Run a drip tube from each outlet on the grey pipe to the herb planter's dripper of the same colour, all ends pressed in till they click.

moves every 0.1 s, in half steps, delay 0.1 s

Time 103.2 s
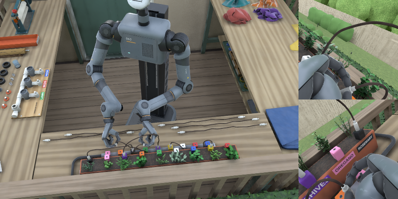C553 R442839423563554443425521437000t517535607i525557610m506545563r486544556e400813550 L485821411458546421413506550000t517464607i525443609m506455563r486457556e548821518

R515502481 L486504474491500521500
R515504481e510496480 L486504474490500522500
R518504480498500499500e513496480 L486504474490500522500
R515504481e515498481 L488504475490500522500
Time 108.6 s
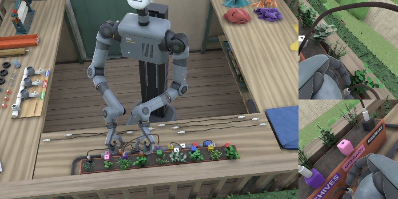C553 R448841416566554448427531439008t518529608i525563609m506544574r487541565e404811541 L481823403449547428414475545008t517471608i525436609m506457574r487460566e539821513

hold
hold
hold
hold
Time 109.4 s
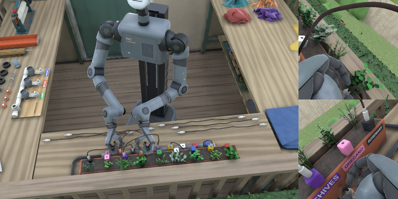C553 R448841416566554448427531439007t517529608i525563609m506544574r487541566e404811541 L481823403449547428414475545008t517471608i525436609m506456574r487460566e539821513

hold
hold
hold
hold
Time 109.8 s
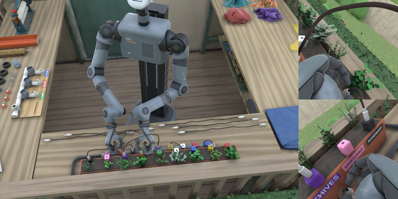C553 R448841416566554448427531439007t517529608i525563609m506544574r487541566e404811541 L481823403449547428414475545008t517471608i525436609m506456574r487460566e539821513

hold
hold
hold
R500500500t500501500i500499500 L502500501t501499500i500501500
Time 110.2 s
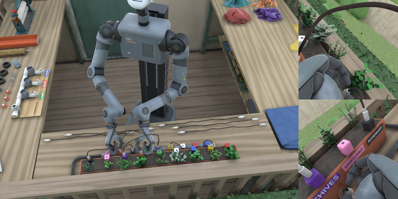C553 R448841416566554448427531439007t517529608i525563609m506544574r487541566e404811541 L481823403449547428414475545008t517471608i525436609m506456574r487460566e539821513

Rt500504500i499495500 L502498501t500495500i499505500
hold
R500504500t500504500i499495500 L500504500i500505500
Ri499495500 Lt500498500i499505500
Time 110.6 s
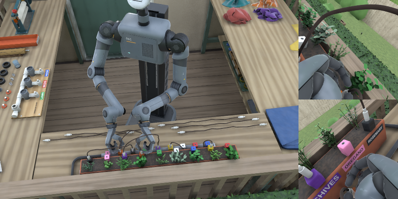C553 R448841416566554448427531439002t517533608i525559609m506544574r487541566e404811541 L481823403449547428414475545002t517467608i525441609m506456574r487460566e539821514

Rt500503500i499495500 Lt500498500i499505500
Rt500503500i499495500 Lt500503500i499505500
Rt500499499i500499499 L500504500
R500508500t501506497i499494496m500500499r500500499 L500508500t501494497i500506496m500500499r500500499
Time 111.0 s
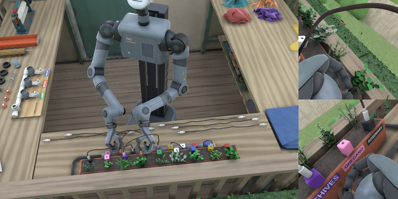C553 R448841416566554448427531439000t517535608i525554610m506544574r487541566e404811541 L481823403449547428414475545000t517467608i525446610m506456574r487460566e539821514

R500514500t502512494i499488493m500500497r500500497 L502512501t502487494i499510493m500500497r500500497
R499518502t503516492i499485491 L502518501t501488496i499508495
R496526502m500500497r500500497 L502526501t501488495i499508495m500500497r500500497
R494538501m500500497r500500497 L504536501t502487494i499510494m500500497r500500497
